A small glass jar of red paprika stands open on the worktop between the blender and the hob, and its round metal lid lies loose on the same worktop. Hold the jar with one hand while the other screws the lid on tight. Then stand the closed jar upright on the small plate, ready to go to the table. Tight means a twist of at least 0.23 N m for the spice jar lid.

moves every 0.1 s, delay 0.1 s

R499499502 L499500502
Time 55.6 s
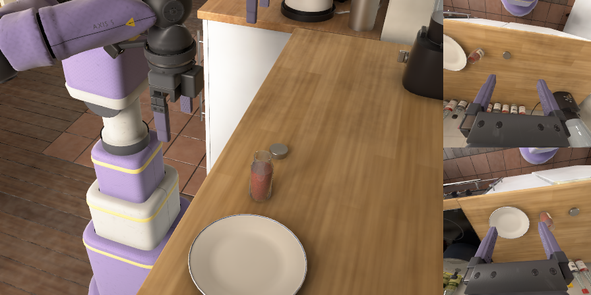C539 R483604386500600500536500593068e429566374 L517587447500600500536500593068e514548503

R502501504506507494500 L500503500500498500500
R508503508514518484500 L502507498500494500500
R512504510520524479500 L504512495500491500500
R514504511523526478500 L506515493500490500500
R515505512525526481500 L507517492500489500500
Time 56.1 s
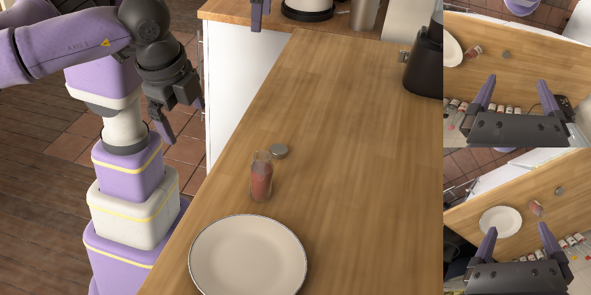C539 R487606389526595519556470577068e422572374 L519591445500600500527500596068e515550501

R516506513525526484500 L508519492499488499500
R516507514526526487500 L509521491499487499500
R516507514527526490500 L509522491500486500500
R516508513528525492500 L508523490500486500500
R515509512529524494500 L508524490499486499500
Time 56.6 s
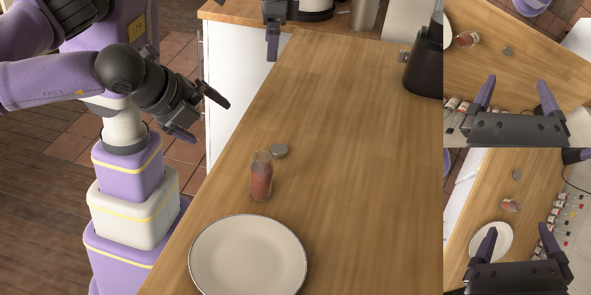C539 R497610395562569537568429519068e411581377 L524603439500600501502499600068e516555496

R514510511529524496500 L508524491499485500500
R514510511529523497500 L507524492500485500500
R514510510529522497500 L506524493500485500500
R513511509530522498500 L505524494499485499500e499511488
R510510508527520499500 L504520496499487499500
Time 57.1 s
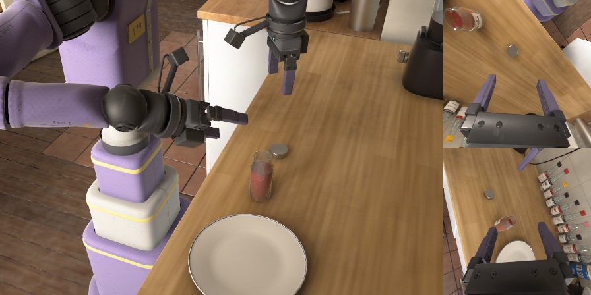C539 R505616399583543536556433450068e411582377 L528616433500600501474499596068e517563489

R507507507522516499500 L502516498500490500500
R506506506518513499500 L501513500500491500500
R506506505519514498500 L500513500499491500500
R506507504522517497500e517503497 L500515500499490500500
R505507503524518497500e518507498 L500515500500489499500
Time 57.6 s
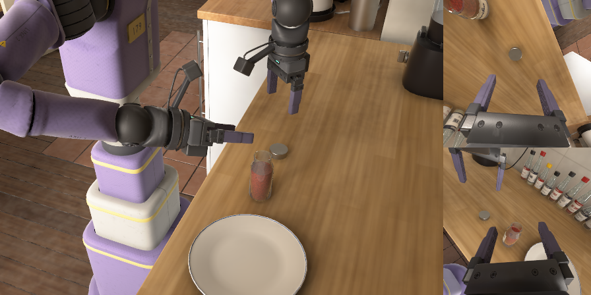C539 R510621401593527524533462414068e418581375 L530626431500600500455500589068e517567486

R504506501523517496500e518509498 L500512501500489499500
R503504500520515495500 L499509502500492500500
R502503500518513496500 L499507502500495500500
R500502500512509497500 L499503502500497500500
R499500500505504498500 L499501502
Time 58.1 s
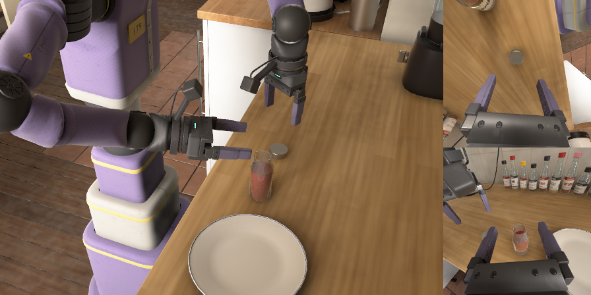C539 R512624401599515504505498400068e426585374 L530632431500600500442500581068e516571485

hold
hold
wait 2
R499499502 L498499503
R499498503 L498498504
L498498503
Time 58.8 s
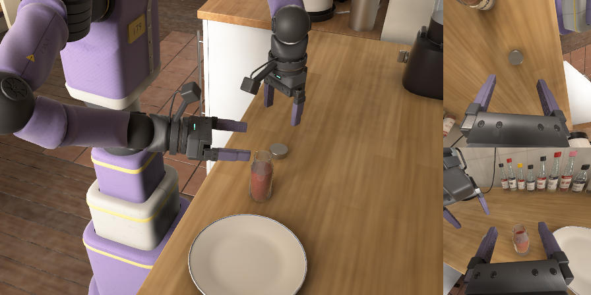C539 R512624401599513503503500400068e427586374 L530632431500600500441500581068e517571485

hold
hold
hold
R503508501 L500510501
R507518501 L500521499
R510524501 L501527499
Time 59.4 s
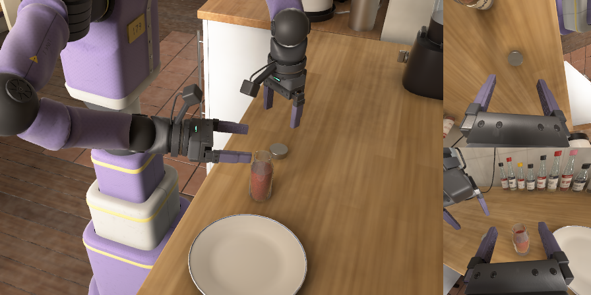C539 R513627401599513503503500400068e428586374 L530635431500600500441500581068e517572485

R512527501 L500530500
R512526501 L499531500
R511524501499500501500 L499529501
R510519502 L499523502499500500500e495514493
R508514502e518507505 L499517502
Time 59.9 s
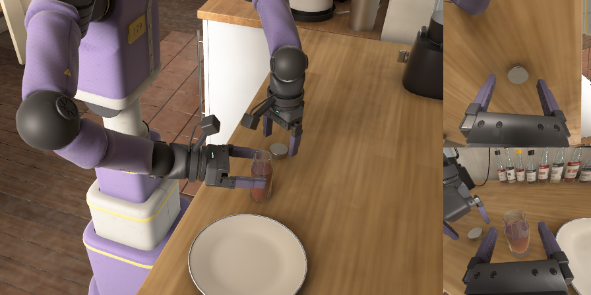C539 R520641400599514503503500400068e440594375 L531651430500600501441499581068e515583481

R506509501 L499511502
R504504501 L499506502
hold
hold
R499499501500501500460 L498499502500500499460
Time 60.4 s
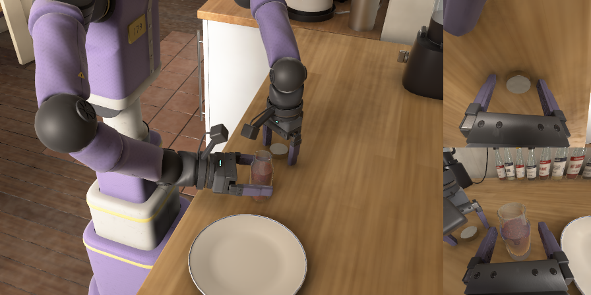C539 R522645401599514503503500400068e445596377 L531656430500600500441500581068e514586480

R499499501500501500460 L499499502500500499460
R499499502500500500460 L499499502499500500460
R499499502500500500460 L498499502499500500460
R500499502500500500460 L498499502500500500460
R500498501500500500462 L499499502500500500490
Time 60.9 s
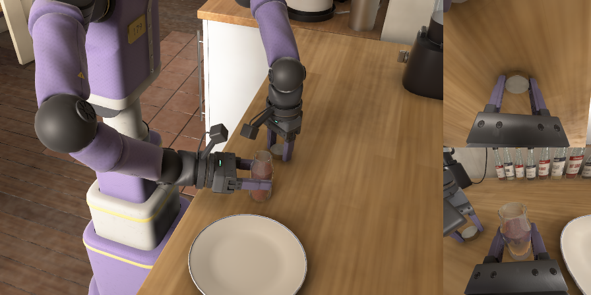C539 R522645401599514502502500400038e445596377 L531656430500600499441501581038e514586480

L499499502500500500490
L499499502500500500490
R499499502
hold
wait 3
R498493503 L498485502500499500500
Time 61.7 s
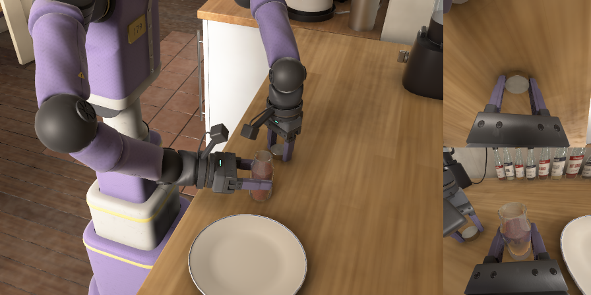C539 R522645401599514502502500400038e445596377 L531656430500600500441500581037e514586480

R497488506 L498471502500497500500
R495488511 L496462501500495500500
R493489515 L495456499500493500500
R491492518 L492453495500492500500
R491495519 L488453491500491500500e494475492
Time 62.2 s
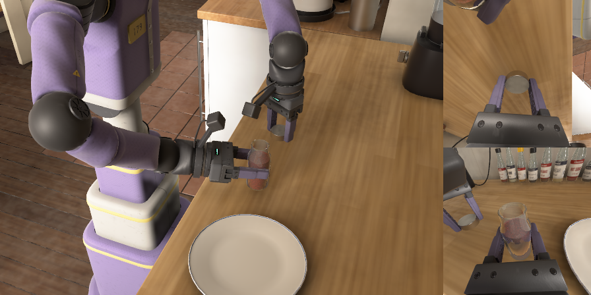C539 R521640404599514502502500400038e443595376 L530641429500600499436501576037e516576482

R492498518 L482459486500490500500e490478486
R493499515 L477467482500490501500e487485482
R495500512 L475480479500491501500e485494477
R497500509 L476492479500491500500
L480501483500491500500
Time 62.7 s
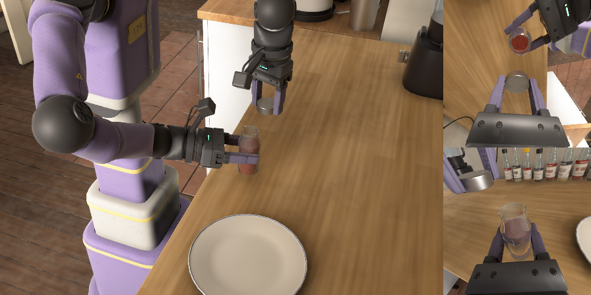C539 R517639413599514502502500400038e444597377 L520621420500600500423500564037e511565476

L485506488499492500500
L490507494499495500500
L494505498500497500500
hold
hold
